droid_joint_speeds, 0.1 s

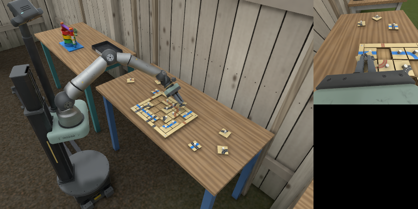R joints -22 55 -32 74 -39 38 -84, 767 -107 868, 42 -69 -59, -86 -51 -1, 10. Torso joints 411. Base. Camera 285 -1169 1809, 22 74 -64, 96 -28 0

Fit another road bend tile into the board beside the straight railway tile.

[-0.47, -0.11, -0.12, 0.31, 0.19, 0.74, 0.60, 1.00, 0.000, 0.000, 0.000, 0.00]
